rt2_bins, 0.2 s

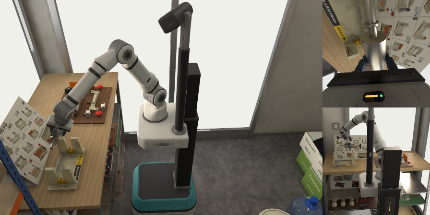R 563 285 206, 41 -29 -86, 90 1 43, 50. Base. Camera 84 1231 1099, -4 -78 -62, -100 4 1

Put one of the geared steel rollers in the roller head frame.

0 117 162 122 118 142 123 163 128 128 128
